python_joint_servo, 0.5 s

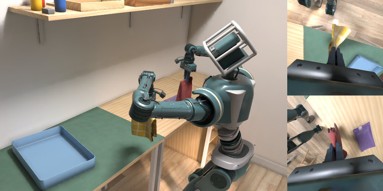R joints 116 59 -98 114 -72 97 -13, 395 -246 1075, 1 1 -100, 93 -37 0, 7. L joints 115 68 -101 129 105 -94 65, 339 258 1031, 0 0 -100, -7 100 0, 3. Torso joints 387. Base. Camera -418 1289 1723, 55 -73 -41, -78 -62 6
right.servo_j([2.023, 1.022, -1.709, 1.994, -1.254, 1.691, -0.220])
right.gripper.move(0.007)
left.servo_j([2.000, 1.179, -1.759, 2.246, 1.828, -1.638, 1.133])
left.gripper.move(0.003)
torso.move(0.387)
base.move(0.000, 0.000, 0.000)

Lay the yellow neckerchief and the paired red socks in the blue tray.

right.servo_j([2.023, 1.021, -1.709, 1.994, -1.254, 1.691, -0.219])
right.gripper.move(0.006)
left.servo_j([2.000, 1.180, -1.759, 2.246, 1.828, -1.638, 1.132])
left.gripper.move(0.000)
base.move(0.004, 0.012, 0.002)
